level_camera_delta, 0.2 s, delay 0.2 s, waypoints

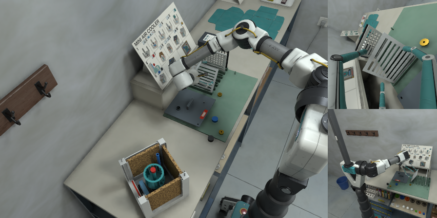R 148 1086 1136, 43 52 74, -26 85 -45, 142, tips 0 -60 200, 66 38 200, -83 48 199. Base. Camera 1217, -5 78 63, 100 7 0

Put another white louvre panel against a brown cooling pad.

R511473508464501521476t500520500i484490500m500500500 B500500500
